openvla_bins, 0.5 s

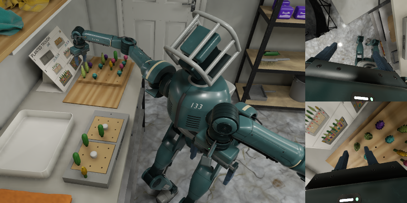R -459 -256 1493, -16 66 73, 62 -51 59, 48. L 170 198 701, -2 75 66, -70 -48 53, 110. Base. Camera 960, 2 -75 -66

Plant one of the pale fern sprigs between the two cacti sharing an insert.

128 149 146 128 128 128 112 128 128 128 128 128 128 255 128 128 128
